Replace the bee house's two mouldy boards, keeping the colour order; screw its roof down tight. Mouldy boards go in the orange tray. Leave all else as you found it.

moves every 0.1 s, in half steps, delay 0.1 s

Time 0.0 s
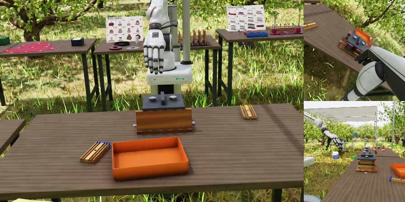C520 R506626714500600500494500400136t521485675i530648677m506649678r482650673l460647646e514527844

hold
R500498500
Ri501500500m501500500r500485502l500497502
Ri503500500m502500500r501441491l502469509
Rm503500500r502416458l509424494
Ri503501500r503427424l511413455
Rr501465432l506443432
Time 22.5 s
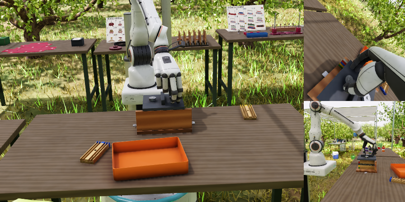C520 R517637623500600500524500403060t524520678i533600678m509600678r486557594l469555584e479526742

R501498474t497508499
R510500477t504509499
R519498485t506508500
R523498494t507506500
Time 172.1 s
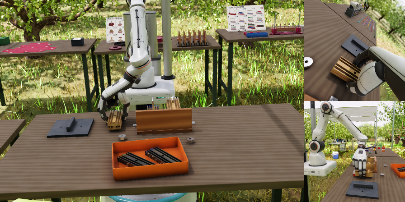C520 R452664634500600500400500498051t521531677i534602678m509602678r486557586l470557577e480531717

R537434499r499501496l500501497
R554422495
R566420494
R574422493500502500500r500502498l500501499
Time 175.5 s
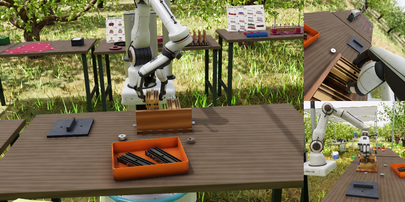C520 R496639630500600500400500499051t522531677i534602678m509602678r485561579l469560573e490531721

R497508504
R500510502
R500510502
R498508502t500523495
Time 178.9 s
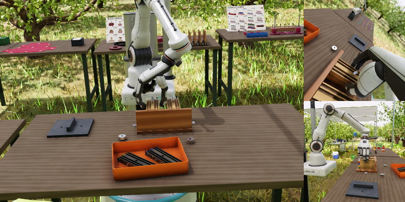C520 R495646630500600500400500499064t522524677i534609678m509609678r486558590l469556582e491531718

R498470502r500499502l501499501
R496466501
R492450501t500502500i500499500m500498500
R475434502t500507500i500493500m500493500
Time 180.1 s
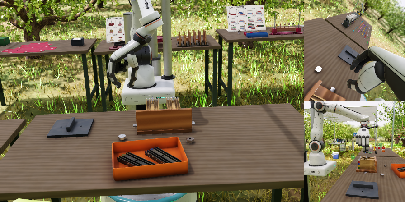C520 R463622629501600500400501499033t521539677i534593678m509593678r486557594l470555585e480527733

R401536498m500501500r500500501
R402542501
R402544501
R405548499
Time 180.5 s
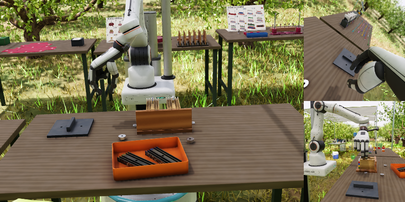C520 R444628629501600500400501499032t521540677i534593678m509593678r486557594l470555585e478528731

R407550499
R410552502
R408554502
R413556500
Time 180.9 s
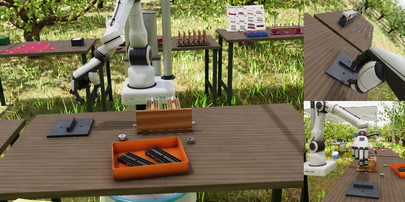C520 R421640629501600501400501499032t521540677i534593678m509593678r486557594l470555585e474529724

R421556500
R441546499
R463532501
R484516501
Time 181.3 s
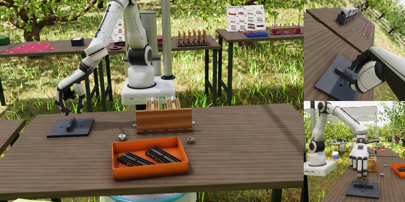C520 R404651628502600501400502499032t521540677i534593678m509593678r486557594l470555585e467532716

R496506501
hold
hold
hold
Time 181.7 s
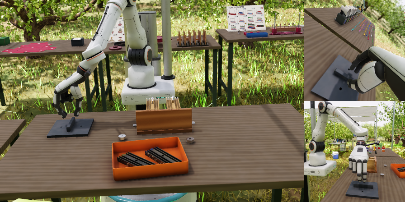C520 R401653628500600500400500499032t521540677i534593678m509593678r486557594l470555585e466533715

hold
hold
R502500500
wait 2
R500508502t500501500i500499500m500499500
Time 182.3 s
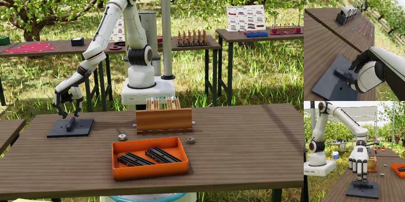C520 R402654628500600500400500499032t521540677i534593678m509593678r486557594l470555585e466533715

R500518502500502500500t500503500
R500524502t501511498i499495499m500496499r500500497l500501498
R500526500t500501500i500499500m501500500r500500499l500501500
R500528502t500509498i499495499m500495499r500500498l500501498
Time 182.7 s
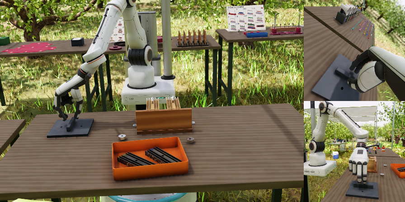C520 R401657628500600500400500500027t522543676i534592678m509592678r486557594l470555584e466534713

R500526502t499496501i500500501m500499501r500500501l500500501
R502518502t500504499i500498500m499498500l500499500
R502512502t501510498i499495499m500496499r500501496l500500497
R500506502t500502501i500496500m500496500r500500501l501500501
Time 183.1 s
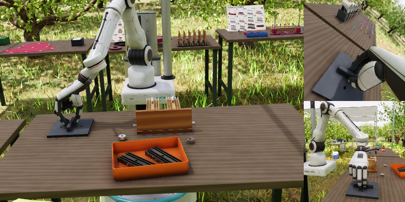C520 R401663628500600500400500500022t521546676i533589678m509589678r486557593l470556584e464535710

R500502502t499500501i500496500
Rt500499500i500501500m500501500l501500502
Rt501511496i499496498m500496498r500501497l500500498
Rt502521493i499491497m499491496r500500496l501500496
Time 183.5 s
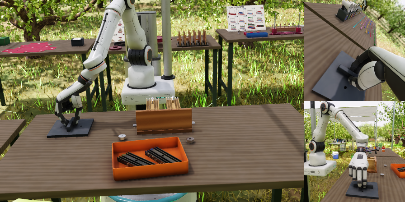C520 R401664628500600500400500500015t521549676i533585678m509586678r486557594l470556585e464535709

Rt502522492i499490497m499490496r500500496
Rt502521492i499489496m499489495r500500496l501501496
Rt502521492i498488496r500500496l501501496
Rr500500496
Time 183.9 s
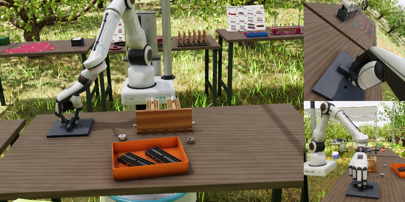C520 R401664628500600500400500500011t522553675i533585677m508585677r486557589l470556580e464535709

R500496500m500489496r500501496l500501497
Rr499501496l500501497
hold
R502496502r499501497l500501497
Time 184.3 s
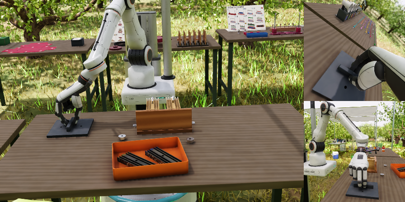C520 R401664628500600500400500500011t522553675i533584677m509585677r486558584l470557576e464535709

hold
R500492502
R500484502r500502498l500501499
R504476503
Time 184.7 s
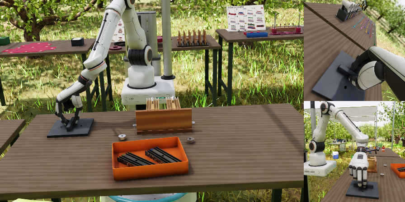C520 R402664628500600500400500500011t522553675i533584677m509585677r486558581l469558573e464535709

R508476501
R524470502
R546460502
R571450503
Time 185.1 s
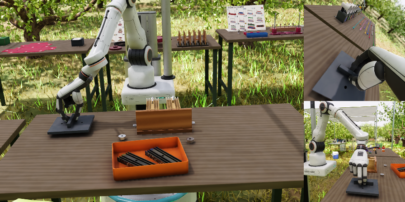C520 R403660628500600500400500500011t522553675i533584677m509585677r486560580l469559573e466534712

R583448503
R589448502
R593450503
R595452503
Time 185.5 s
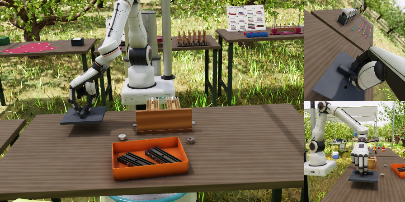C520 R421648629499600500400499500011t522553675i533584677m509585677r486560580l469559572e473530720

R593456503
R595456501
R595458501
R595458501
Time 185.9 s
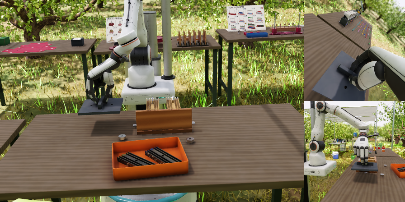C520 R441638629499600499400499500011t522553675i533584677m509585677r486560580l469559572e478528727

R597460503
R599462504
R597464501
R597468501
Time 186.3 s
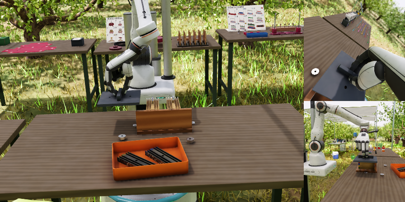C520 R463630629499600499400499500011t522553675i533584677m509585677r486560580l469559572e481528730

R599470502
R599474502
R601476502
R597486501
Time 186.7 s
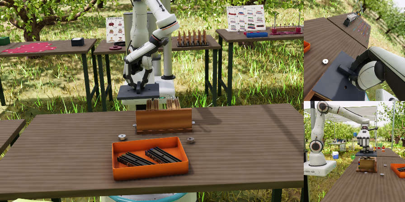C520 R482624630499600500400499500011t522553675i533584677m509585677r486560580l469559572e485528728

R591500502
R573514501
R549526501
R522528502
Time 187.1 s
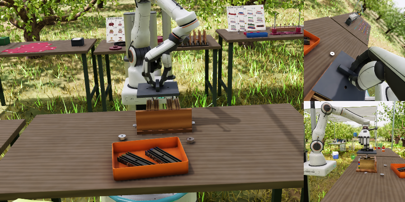C520 R504623630499600500400499500011t522553675i533584677m509585677r486560580l469559572e491530723

R506520501
R498508500
R498500502
hold
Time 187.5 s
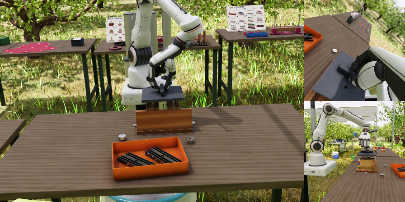C520 R507628630499600500400499500011t522553675i533584677m509585677r486560580l469559572e492531720

hold
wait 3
R496498501
hold
hold
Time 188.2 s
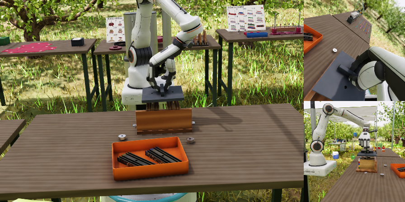C520 R507628630500600500400500500011t522553675i533584677m509585677r486560580l469559572e492531721

hold
R499500504
R499502504498498500500
R499504504
R499506504
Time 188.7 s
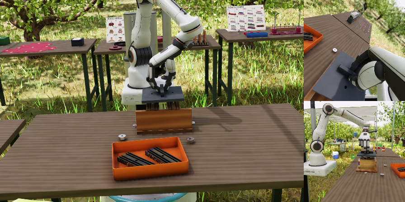C520 R507629630500600500400500499011t522553675i533584677m509585677r486560580l469559572e492531721

R500508502
R500508502m499488494r500501499
R498506502
R498506502
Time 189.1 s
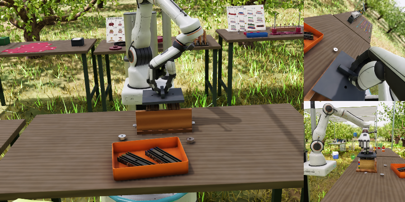C520 R508631630500600499400500499011t522553675i533584677m509585677r486560580l469559572e493531721

R498506502
R498506502
R498506502
R498508502
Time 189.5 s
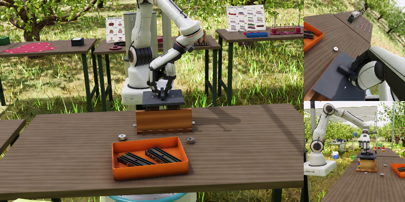C520 R507633630500600500400500499010t522553675i533584677m509584677r486561579l469559572e493531720

R498508502
R498506502
R498506502
R498508502
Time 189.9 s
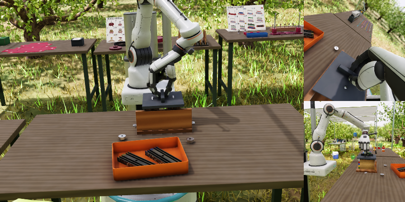C520 R507635630500600499400500499010t522553675i533584677m509584677r486561579l469559572e493532719

R498508502
R500506502
R500504502
hold
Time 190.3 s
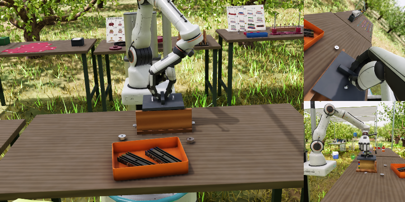C520 R507637630500600499400500499010t522553675i533584677m509584677r486561579l469559572e494532718

R497498504
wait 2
Rt501511497i499494498m500494498
Rt501500500i500499500m500499500
Rt500499500i500501500m500501500
R498498502t500499500i500502500m500502500
